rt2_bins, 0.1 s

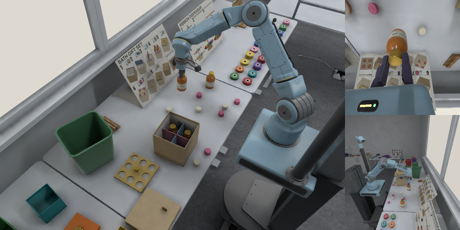R 605 -7 209, 1 0 -100, -18 98 0, 27. Base. Camera 101 884 1093, 34 -55 -76, -85 -53 1

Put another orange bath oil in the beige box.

0 123 145 135 128 128 128 253 128 128 128
